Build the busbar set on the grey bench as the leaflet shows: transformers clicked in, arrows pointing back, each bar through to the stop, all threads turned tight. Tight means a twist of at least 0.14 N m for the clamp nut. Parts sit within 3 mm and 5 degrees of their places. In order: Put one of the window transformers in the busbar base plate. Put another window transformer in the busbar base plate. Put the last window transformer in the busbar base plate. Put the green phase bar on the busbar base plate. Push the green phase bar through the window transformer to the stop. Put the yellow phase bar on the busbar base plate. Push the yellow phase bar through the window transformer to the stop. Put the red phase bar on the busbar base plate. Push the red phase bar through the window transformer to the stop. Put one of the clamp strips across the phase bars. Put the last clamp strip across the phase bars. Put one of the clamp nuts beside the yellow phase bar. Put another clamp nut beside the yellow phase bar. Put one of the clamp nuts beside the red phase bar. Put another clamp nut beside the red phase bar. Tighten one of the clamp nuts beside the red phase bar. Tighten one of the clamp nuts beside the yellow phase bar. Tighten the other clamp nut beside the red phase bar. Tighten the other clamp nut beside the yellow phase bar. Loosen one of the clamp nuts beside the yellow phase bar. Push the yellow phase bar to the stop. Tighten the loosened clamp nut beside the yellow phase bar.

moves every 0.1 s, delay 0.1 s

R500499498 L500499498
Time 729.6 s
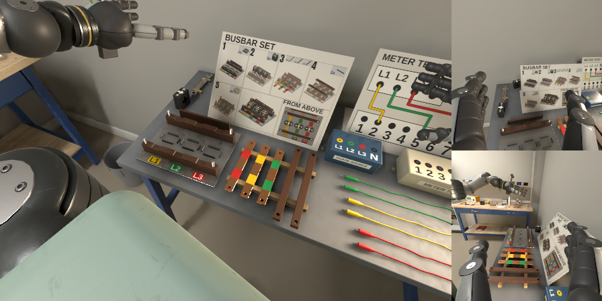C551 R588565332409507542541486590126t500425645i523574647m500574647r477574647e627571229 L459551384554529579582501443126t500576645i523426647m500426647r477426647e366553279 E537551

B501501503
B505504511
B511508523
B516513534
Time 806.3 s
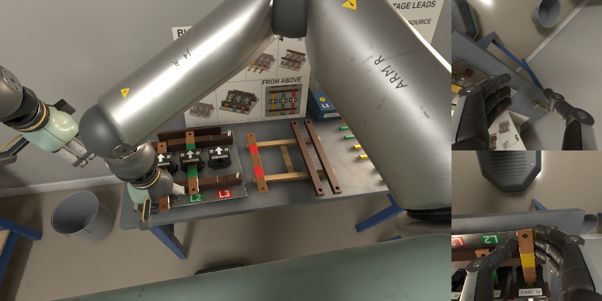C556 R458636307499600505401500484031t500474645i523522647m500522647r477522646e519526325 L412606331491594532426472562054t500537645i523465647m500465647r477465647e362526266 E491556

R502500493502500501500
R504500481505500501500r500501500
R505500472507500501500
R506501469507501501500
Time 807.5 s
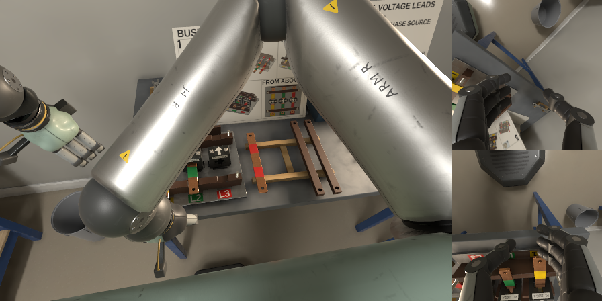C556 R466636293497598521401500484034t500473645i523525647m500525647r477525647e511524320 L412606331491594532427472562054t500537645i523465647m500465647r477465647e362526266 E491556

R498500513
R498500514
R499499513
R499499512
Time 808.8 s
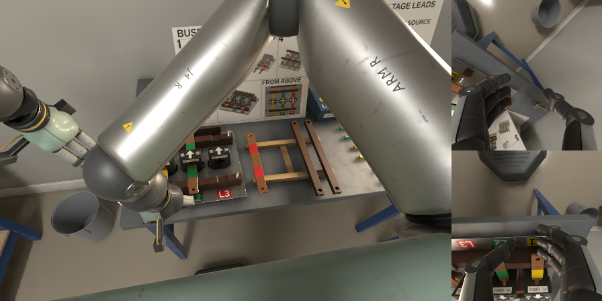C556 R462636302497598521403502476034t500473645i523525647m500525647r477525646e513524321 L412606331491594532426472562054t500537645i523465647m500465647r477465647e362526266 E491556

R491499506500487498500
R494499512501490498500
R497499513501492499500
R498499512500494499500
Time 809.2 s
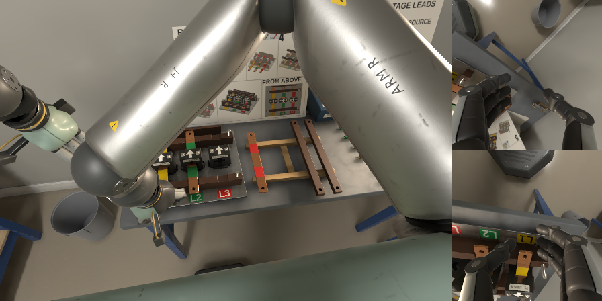C556 R458636306497598521409506460034t500473645i523525647m500525647r477525646e513522320 L412606331491594532426472562054t500537645i523465647m500465647r477465647e362526266 E491556

R499499507
R500499502500499500500
hold
hold
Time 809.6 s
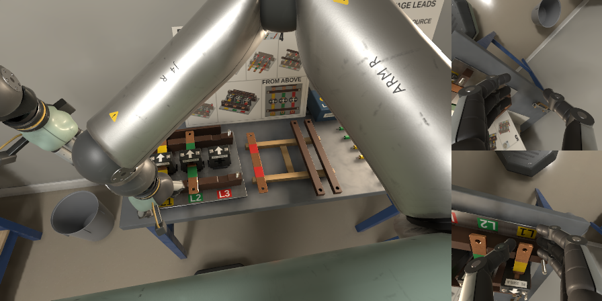C556 R457636308497598520411506456034t500473645i523525647m500525647r477525646e514522320 L412606331491594532426472562054t500537645i523465647m500465647r477465647e362526266 E491556

hold
R500500498
R498500497
R497499497
R497499498
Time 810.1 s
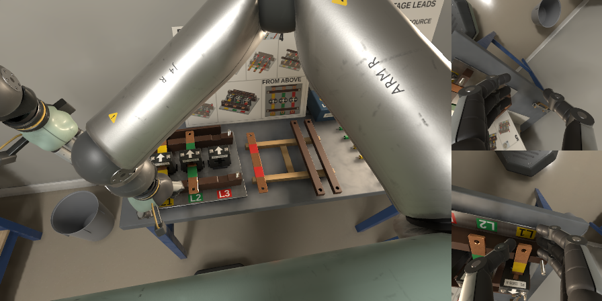C556 R457636308497598520411506456034t500473645i523525647m500525647r477525646e513522320 L412606331491594532426472562054t500537645i523465647m500465647r477465647e362526266 E491556

R498499498
R499499499t500501500
R499499499
R499500499
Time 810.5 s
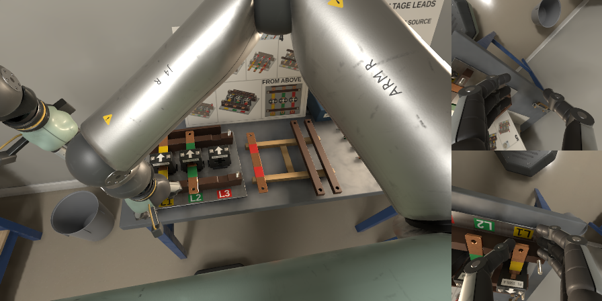C556 R456636308497598521411506456035t500472645i523525647m500525647r477525646e512523320 L412606331491594532426472562054t500537645i523465647m500465647r477465647e362526266 E491556

R499500499t500503500
R499499499
R498499499t500504500
Rt500505500
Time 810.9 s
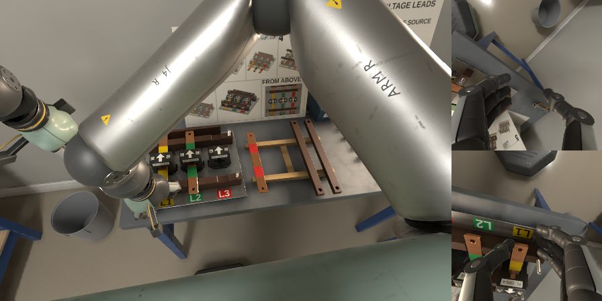C556 R455636308497598521410507456037t500470645i523525647m500525647r477525646e511523320 L412606331491594532427472562054t500537645i523465647m500465647r477465647e362526266 E491556

R499500499t500506499
Rt500507499
Rt500508499
hold
Rt500505499m500499500
R503499497t500506498i500498499m500497499r500498499
R507499494t500505499i500499500m500499500r500499500
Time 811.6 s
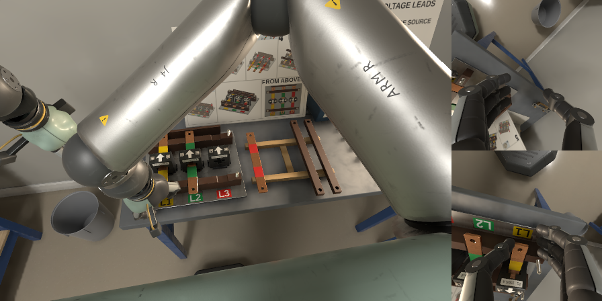C556 R455636308497598521410507456036t500471646i523525647m500524647r477525646e511523319 L412606331491594532426472562054t500537645i523465647m500465647r477465647e362526266 E491556

R509498486t500505499
R510495480m500501500
R516487488499502501500t500501500
R525479502497504502500t500499500e530485511
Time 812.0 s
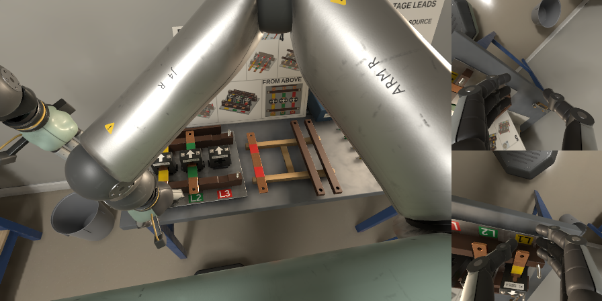C556 R459634302496598520410506456030t500475645i523524647m500524647r477524646e512522319 L412606331491594532426472562054t500537645i523465647m500465647r477465647e362526266 E491556

R535476516496506503500e548482516
R542478524496507503500e559485517
R545485528496507502500e562492515
R547492529495507501500e562497512
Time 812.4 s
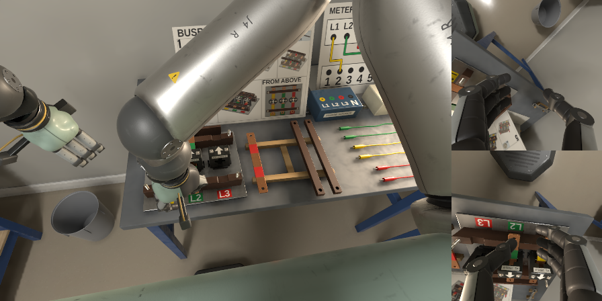C556 R474625309494599516407500464032t500475645i523524647m500524646r477524646e531515325 L412606331491594532427472562054t500537645i523465647m500465647r477465647e362526266 E491556

R547495528495507500500
R547496529496507500500
R547497529496507500500
R547497529496507500500
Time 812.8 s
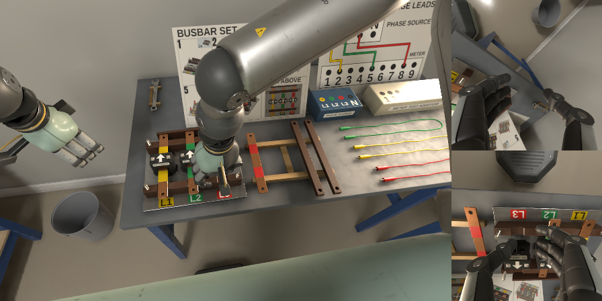C556 R494624322494599509403497474032t500474645i523524647m500524646r477524646e558515329 L412606331491594532426472562054t500537645i523465647m500465647r477465647e362526265 E491556

R547496530495507500500e554503490
R547498529495506500500e549504488
R539508524496505500500e536510492
R531518519496504500500e523515497
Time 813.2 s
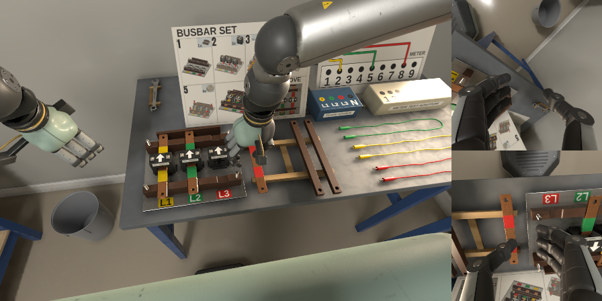C556 R514623334494600502401495484032t500474645i523524647m500524646r477524646e582517325 L412606331491594532427472562054t500537645i523465647m500465647r477465647e361526265 E491556

R517522511
R507519504500501500500
R502510500
hold
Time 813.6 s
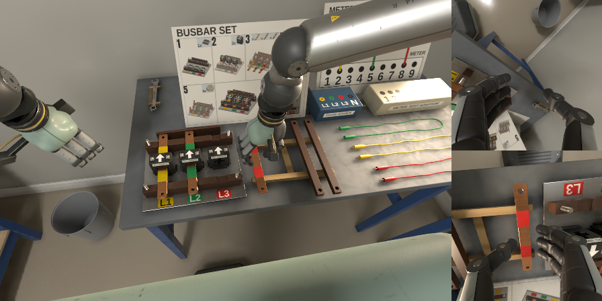C556 R520632338494600499401494487032t500474645i523524647m500524646r477524646e589523324 L412606331491594532426472562054t500537645i523465647m500465647r477465647e361526265 E491556

R500499499
hold
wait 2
R500500499
hold
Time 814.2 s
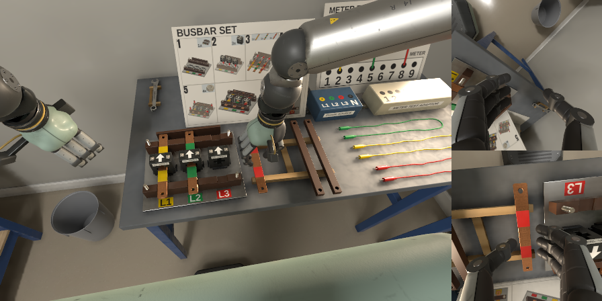C556 R520632339494600500401494487032t500474645i523524647m500524646r477524646e588523325 L412606331491594532426472562054t500537645i523465647m500465647r477465647e361526265 E491556

hold
R500499499
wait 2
R501508500
R502516500
R502518500
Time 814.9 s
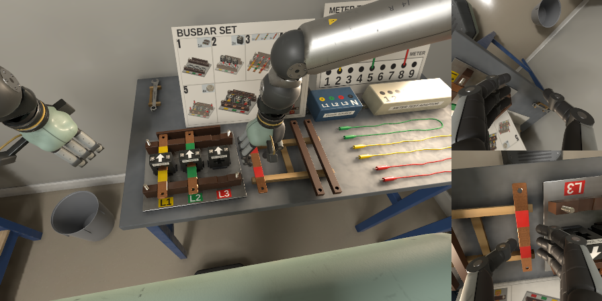C556 R520634339494600500401494487032t500474645i523524647m500524646r477524646e588526326 L412606331491594532426472562054t500537645i523465647m500465647r477465647e361526265 E491556

R502515500
R501512499
R501510499500500500500
R501506499
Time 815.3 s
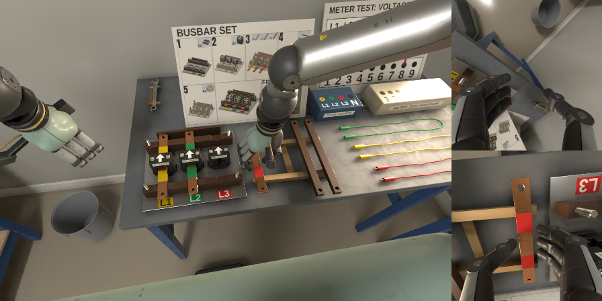C556 R520640339494600500401494487032t500474645i523524647m500524646r477524646e587530327 L412606331491594532427472562054t500537645i523465647m500465647r477465647e361526265 E491556

hold
R500499499
hold
Rt500501500i500498500m500499500r500499500
Rt500505500i500495500m500495500r500495500
Ri500495500
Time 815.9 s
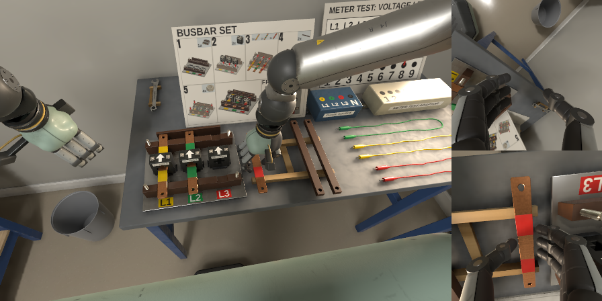C556 R520642339494600499401494487031t500475645i523523647m500523646r477523646e587530327 L412606331491594532426472562054t500537645i523465647m500465647r477465647e361526265 E491556

Rt500505500i500495500m500495500r500495500
Rt500502500i500495500m500495500r500495500
Rt500499500i500499500m500495500r500495500
Rt500504499i500498500m500499500r500499500
Rt500512496i500496498m500497498r500497498
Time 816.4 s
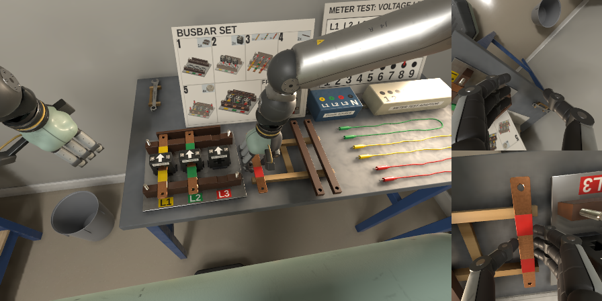C556 R520642339494600499401494487023t500477645i523518647m500517647r477517647e587530327 L412606331491594532426472562054t500537645i523465647m500465647r477465647e361526265 E491556

Rt500519493i500492497m500494497r500494497
Rt500519493i500491497m500492497r500492497
Ri500490497m500491497r500491497
hold
R500497499
R500488498e499491498
R501478494e500485495
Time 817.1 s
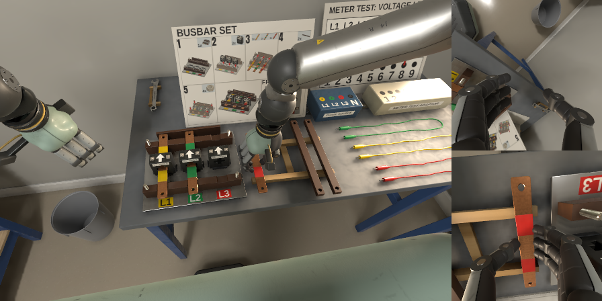C556 R520641339494600499401494487020t500480645i523518647m500518646r477518646e587530327 L412606331491594532426472562054t500537645i523465647m500465647r477465647e361526265 E491556

R500473480e504484493
R499472465e506484492
R497474456500499500500e501484493
R492478454e493486497
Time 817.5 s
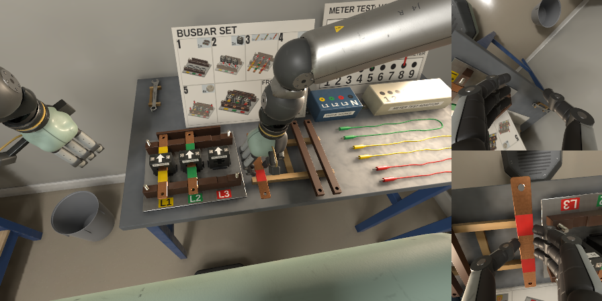C556 R519629326494600500401494487020t500480645i523518647m500518646r477518646e589521323 L412606331491594532427472562054t500537645i523465647m500465647r477465647e361526265 E491556

R485485455e482489503
R478491459499499500500e470491507
R470496468e459494510
R465499477499499500500e453497510
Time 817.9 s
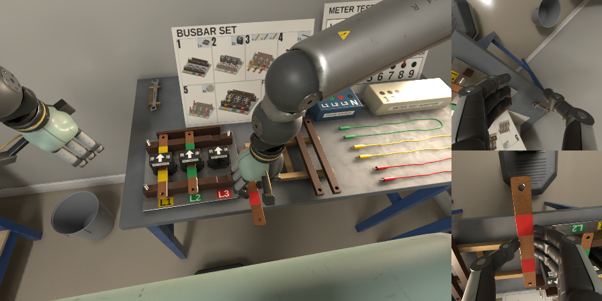C556 R512625311494600499401494486020t500480645i523518647m500518646r477518646e582517325 L412606331491594532427472562054t500537645i523465647m500465647r477465647e361526266 E491556

R467507486500499500500
R474515492
R485518497
R495517499
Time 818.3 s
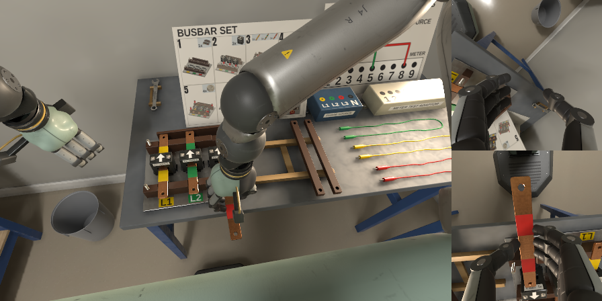C556 R499629306495600499401495485020t500480645i523518647m500518646r477518646e563519330 L412606331491594532426472562054t500537645i523465647m500465647r477465647e362526265 E491556

R500510500
hold
hold
hold
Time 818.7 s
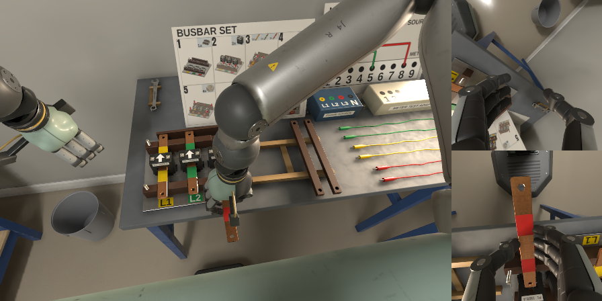C556 R498633306494600499401494485020t500480645i523518647m500518646r477518646e560523331 L412606331491594532427472562054t500537645i523465647m500465647r477465647e361526265 E491556

R500502502
R499505506501500500500
R499504509
R499502511
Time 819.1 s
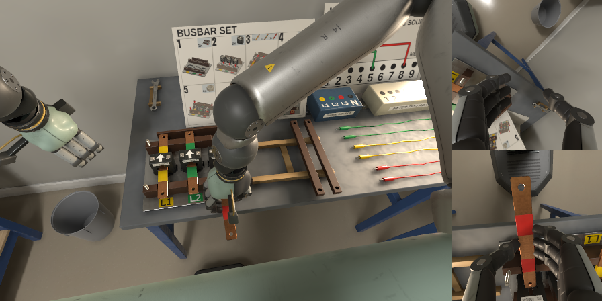C556 R497635308495600500401495485020t500480645i523518647m500518646r477518646e560524332 L412606331491594532426472562054t500537645i523465647m500465647r477465647e361526265 E491556

R499500511
R500499509
R500498506
hold
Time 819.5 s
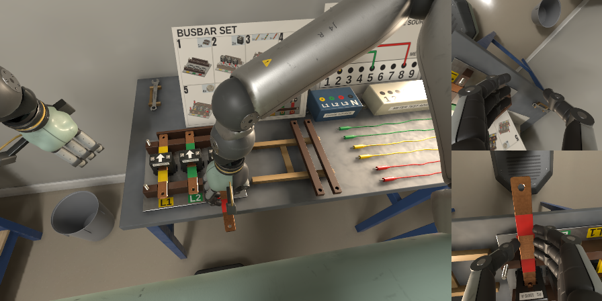C556 R497635312495600500401495485020t500480645i523518647m500518646r477518646e561525332 L412606331491594532426472562054t500537645i523465647m500465647r477465647e361526265 E491556

hold
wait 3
R502499499
hold
hold
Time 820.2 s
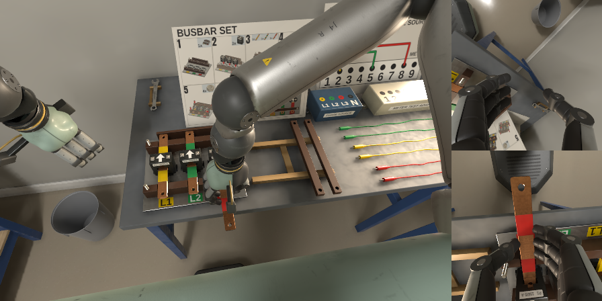C556 R497635313495600500401495485020t500480645i523518647m500518646r477518646e561525332 L412606331491594532426472562054t500537645i523465647m500465647r477465647e361526265 E491556

hold
R501500499t500509497i500495498m500495498r500495498
Rt500501500i500499500m500499500r500499500
R501499499t500499500i500501500m500501500r500501500
hold
Rt500500499i500501500m500501500r500501500
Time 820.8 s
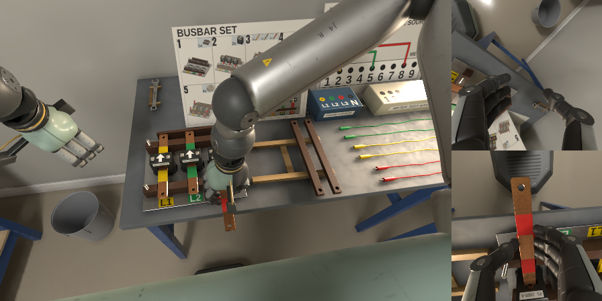C556 R497635313495600500401495485023t500479645i523519647m500519647r477519646e561525332 L412606331491594532426472562054t500537645i523465647m500465647r477465647e361526265 E491556

Rt500499500i500501500m500501500r500501500
Rt500496500i500504500m500504500r500504500
Rt500496500
Ri500504500
Rm500502500r500502500
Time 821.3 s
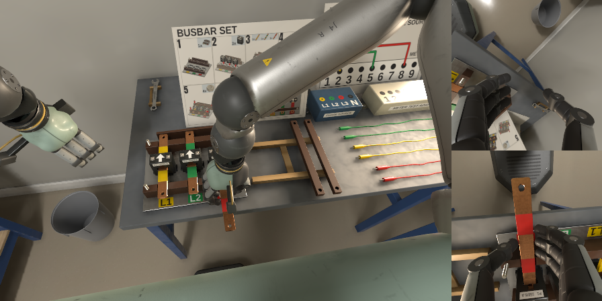C556 R497635313495600500401495485029t500476645i523522647m500522647r477522647e561525332 L412606331491594532426472562054t500537645i523465647m500465647r477465647e361526265 E491556

hold
hold
R502500492501500499500e494497500
R504500480501500498500e486496499
R505501470502500497500e479497500
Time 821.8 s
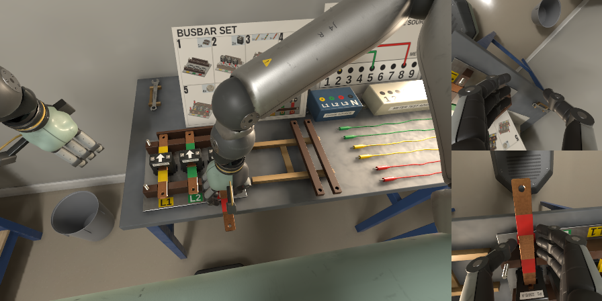C556 R497635311495600500401495485032t500474645i523524647m500524647r477524647e560524332 L412606331491594532426472562054t500537645i523465647m500465647r477465647e361526265 E491556

R506501466502500497500e476499500
R505501470502500498500e477499499
R505501476502500498500
R504500484
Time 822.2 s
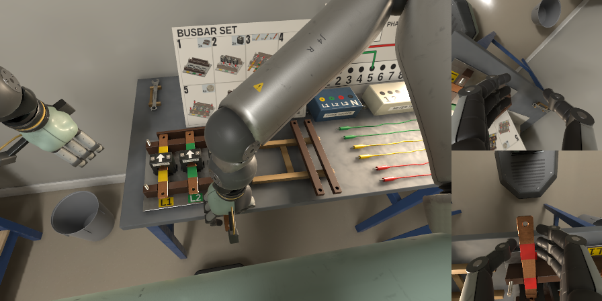C556 R499636299499600503401499485032t500474645i523524647m500524647r477524647e550523332 L412606331491594532426472562054t500537645i523465647m500465647r477465647e362526265 E491556

hold
hold
hold
Rt500504500i500495500m500496500r500497500
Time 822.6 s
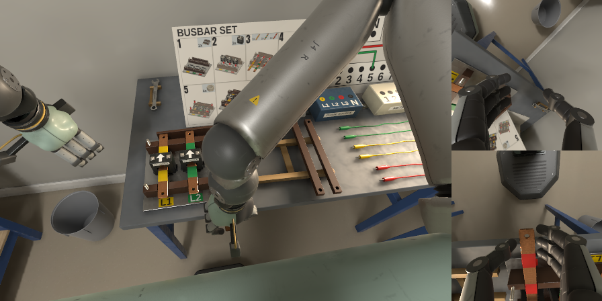C556 R500636295500600504401501485032t500474645i523524647m500524647r477524647e546523331 L412606331491594532426472562054t500537645i523465647m500465647r477465647e362526266 E491556

Rt500505500i500494500m500495500r500495500
Rt500505500i500494500m500495500r500495500
Rt500505500i500494500m500495500r500495500
Rt500505500i500494500m500495500r500495500
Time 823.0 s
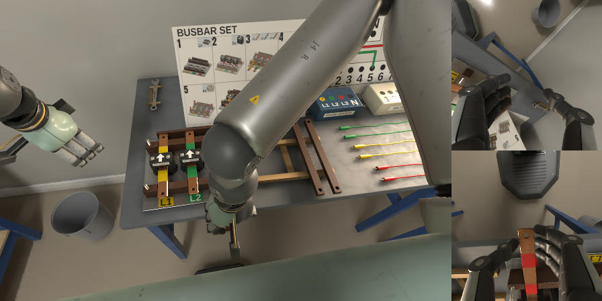C556 R500636295500600504401501485025t500478645i523520647m500520647r477520647e546523331 L412606331491594532426472562054t500537645i523465647m500465647r477465647e362526265 E491556

Rt500501500i500498499m500499500r500499500
Rt500506498i500497498m500498499r500498499
R501500499t500512495i500494497m500495498r500495498
Rt500516493i500492497m500492497r500492497
Rt500515494
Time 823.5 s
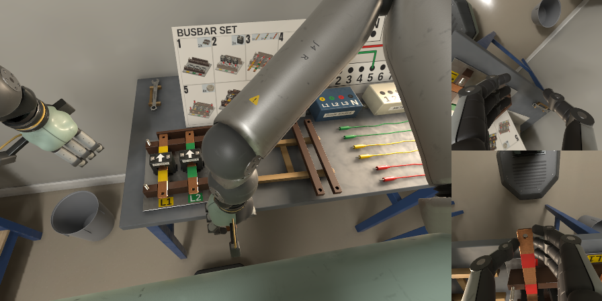C556 R500636295500600504401501485020t500480645i523517647m500518647r477518646e546523331 L412606331491594532426472562054t500537645i523465647m500465647r477465647e362526265 E491556

R500499502i500491497
R499500508501499501500
R498500513
R498499516
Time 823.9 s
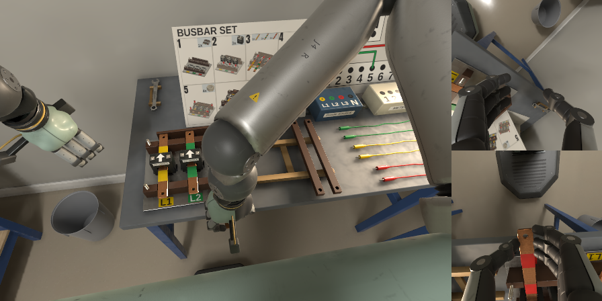C556 R499636297499600505401500484020t500480645i523517647m500518646r477518646e547523332 L412606331491594532426472562054t500537645i523465647m500465647r477465647e362526266 E491556

R498499519501500500500
R498499520
R498499519
R498499518
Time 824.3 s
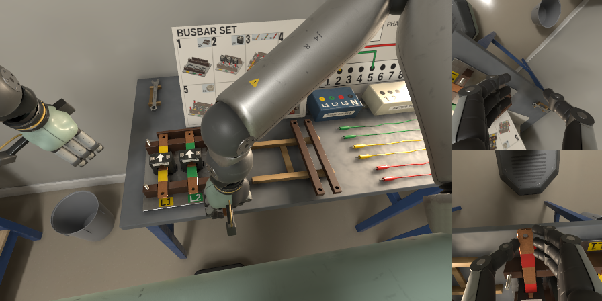C556 R498636305499600505401500484020t500480645i523517647m500518646r477518646e551523332 L412606331491594532426472562054t500537645i523465647m500465647r477465647e362526266 E491556

R498498517
R498498515
R499499510e501497499
hold
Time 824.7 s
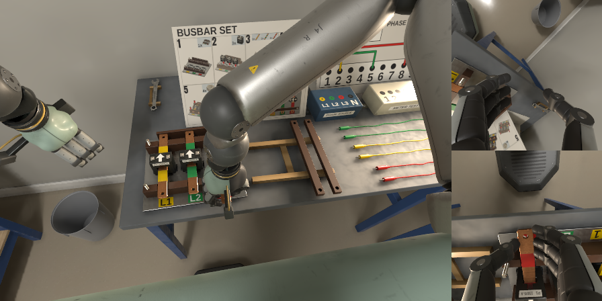C556 R497635312499600505401500484020t500480645i523517646m500518646r477518646e555523332 L412606331491594532426472562054t500537645i523465647m500465647r477465647e361526265 E491556

hold
R501500499
hold
Rt500508498i500496499m500496499r500496499
Rt500499500i500499500m500499500r500500501
Ri500501500m500501500r500501500
hold
Rt500500499i500501500m500501500r500501500
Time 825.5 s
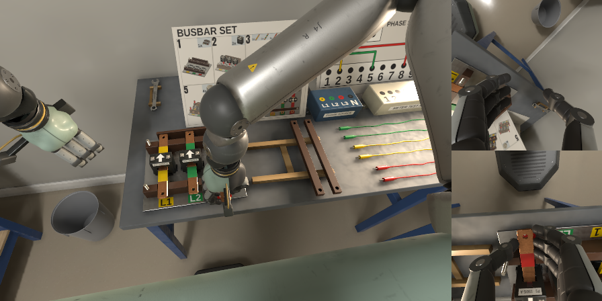C556 R497635313499600505401500484023t500478645i523518647m500518647r477519647e554522332 L412606331491594532426472562054t500537645i523465647m500465647r477465647e362526265 E491556

Rt500499500i500501500m500502500r500502500
Rt500495500i500506500m500505500r500506500
Rt500494500i500506500m500505500r500507500
Rt500496500m500504500r500506500
Rt500499500r500502500
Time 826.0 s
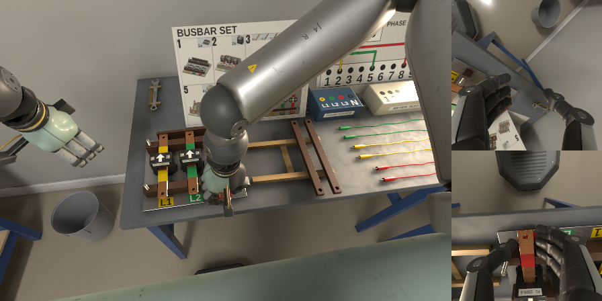C556 R497635313499600505401500484032t500474645i523524647m500523647r477524647e554522331 L412606331491594532426472562054t500537645i523465647m500465647r477465647e362526265 E491556

R502499493
R504499482499500500500
R505499473497500499500
R505498470497501499500
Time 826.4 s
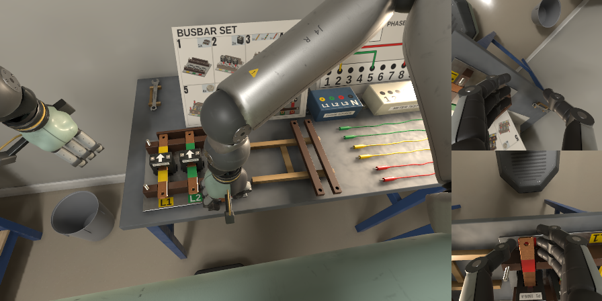C556 R498635308500600504401500484034t500473645i523525647m500525647r477525647e554522331 L412606331491594532426472562054t500537645i523465647m500465647r477465647e362526265 E491556

R507498472497501499500
R510499477
R513499484498500500500
R517499495e514498499
